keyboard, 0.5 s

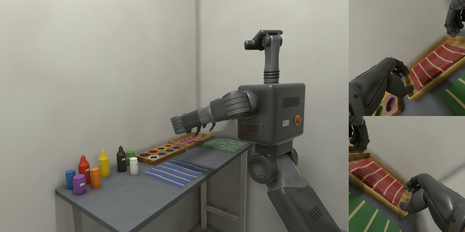R 243 350 1592, -30 94 17, -81 -35 47, 39, tips 15 20 125, 21 74 125, 4 74 125, -13 75 122, -28 77 109. L 116 349 1430, -25 94 25, 65 35 -67, 35, tips 15 -22 124, 21 -72 125, 4 -72 125, -13 -73 122, -28 -74 109. Base. Camera 448, 0 16 99, 100 3 0

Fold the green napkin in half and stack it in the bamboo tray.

R> d6 r28 s16 k1 l2 z19 thumb 0 -5 0 index 0 6 0 middle 0 6 0 ring 0 4 0 little 1 5 0 L> d7 r28 s18 k1 l1 z21 thumb 0 7 0 index 0 -7 0 middle 0 -6 0 ring 0 -7 0 little 0 -6 0
